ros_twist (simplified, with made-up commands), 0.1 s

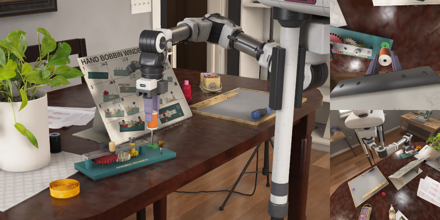R 343 465 116, 2 1 -100, 66 -75 0, 30. Base. Camera -1139 999 583, 90 -35 -27, -37 -93 -1

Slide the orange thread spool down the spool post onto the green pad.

twist: {linear: {x: 0.000, y: 0.000, z: 0.000}, angular: {x: 0.00, y: 0.00, z: 0.00}}
gripper: {position: 0.000}
cmd_vel: {linear: {x: 0.000, y: 0.000}, angular: {z: 0.00}}
